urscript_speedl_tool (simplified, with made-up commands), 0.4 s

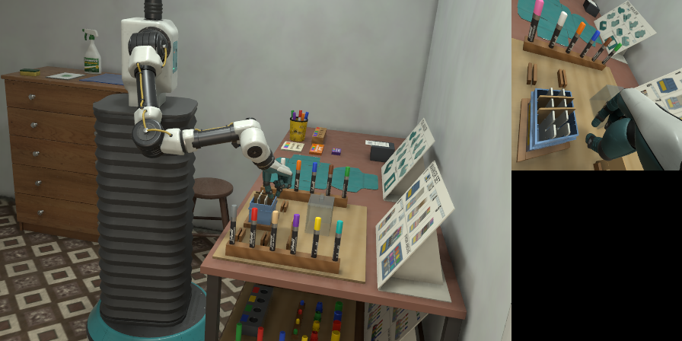R 101 593 1516, 6 100 5, 75 -8 65, 4, tips 16 33 124, 16 61 125, 7 44 74, -10 40 66, -21 39 60. Base. Camera 731, 2 32 95, 100 -7 0

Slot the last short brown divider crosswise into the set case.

speedl(in_tool([-0.081, -0.014, 0.005, 0.02, -0.03, 0.69]), a=5)
rq_move(245)
set_thumb([0.000, 0.000, 0.000])
set_index([0.000, 0.000, 0.000])
set_middle([0.000, 0.000, 0.000])
set_ring([0.000, 0.000, 0.000])
set_little([0.000, 0.000, 0.000])
set_base([0.000, 0.000, 0.000])
